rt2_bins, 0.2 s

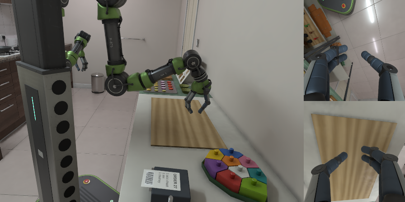R 296 -554 994, -8 6 -100, -74 67 10, 31, tips 0 -25 146, 12 24 147, -12 24 147. L 348 414 1012, 2 -10 -99, -18 98 -10, 31, tips 0 25 146, 12 -24 146, -12 -24 146. Base. Camera -536 -915 1353, 75 56 -35, 61 -79 6

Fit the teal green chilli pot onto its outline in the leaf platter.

0 128 128 128 128 128 128 192 128 128 128 128 128 128 128 128 128 128 128 128 128 128 128 192 128 128 128 128 128 128 128 128 128 128 128 128
